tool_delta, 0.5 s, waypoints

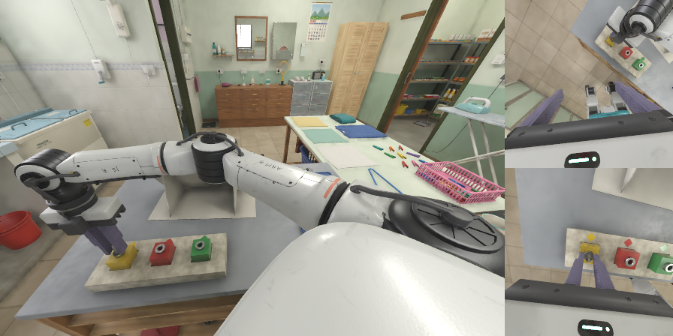R -370 435 253, 0 100 0, 100 0 10, 23. L -348 144 45, 0 100 0, 62 0 78, 128. Base. Head -52 34. Camera 536, 0 57 83, 100 0 0

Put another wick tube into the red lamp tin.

R500501482500500500516 L500500500 B500500500 E500500
